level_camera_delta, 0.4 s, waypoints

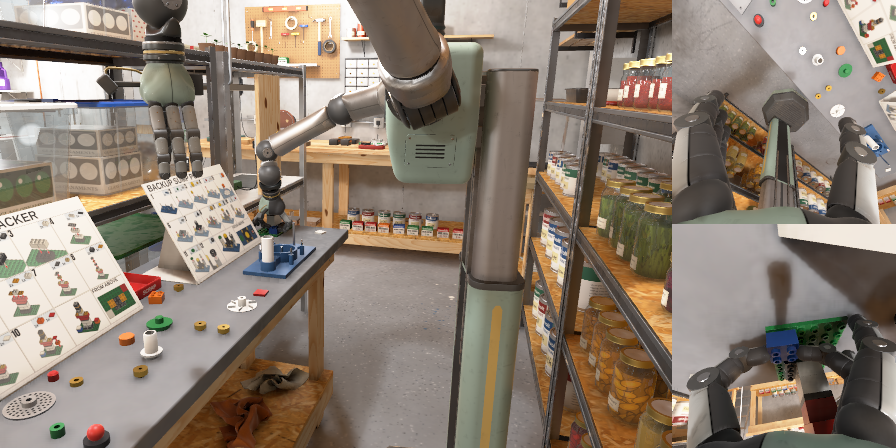R -218 481 1753, 1 93 37, -95 -11 29, 27, tips 0 -24 128, 23 78 145, 0 21 127, -23 78 145. L -255 105 788, 0 100 1, -45 -1 89, 126, tips 0 76 145, 23 -74 147, 0 -74 147, -23 -74 147. Base. Camera 502, 0 25 97, 100 -1 0

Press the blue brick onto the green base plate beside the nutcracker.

R503513501500500499485t500512495i500502500m500481494r500501500 L499500502499501500500 B500500499
